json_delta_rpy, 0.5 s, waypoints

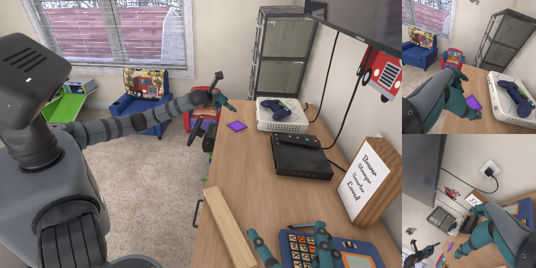R 372 -372 204, 54 84 0, 84 -54 7, 96, tips 15 -12 123, 21 106 124, 4 106 125, -13 107 122, -28 104 102. L 697 141 139, 75 -26 -60, -35 -94 -3, 58, tips 15 3 125, 15 -96 126, 6 -44 74, -10 -40 66, -21 -39 60. Camera 153 -441 548, 45 67 -58, 82 -57 -2

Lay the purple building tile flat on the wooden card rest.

{"right": {"position": {"x": 0.1, "y": -0.1, "z": 0.2}, "rotation": {"roll": -0.1, "pitch": -0.1, "yaw": 0.0}}, "left": {"position": {"x": 44.5, "y": -2.8, "z": -95.1}, "rotation": {"roll": 0.8, "pitch": 6.4, "yaw": 3.2}, "thumb": {"thumb_x": 0.0, "thumb_y": 0.4, "thumb_z": -0.3}, "index": {"index_x": 0.1, "index_y": -0.2, "index_z": 0.0}, "middle": {"middle_x": 0.0, "middle_y": 0.0, "middle_z": 0.1}, "little": {"little_x": 0.0, "little_y": -0.1, "little_z": -0.7}}}
